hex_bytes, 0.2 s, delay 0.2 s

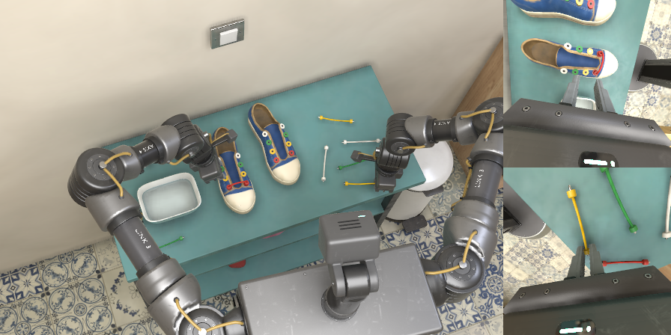R 406 1851 730, 0 100 0, 6 0 100, 10. L -36 1732 715, 30 95 8, 26 0 -97, 28. Base. Camera 2674, 3 92 38, 100 -3 0

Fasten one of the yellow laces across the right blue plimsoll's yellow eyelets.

96A7F364782B87F7C1FF5800800800800800800BE9800800800
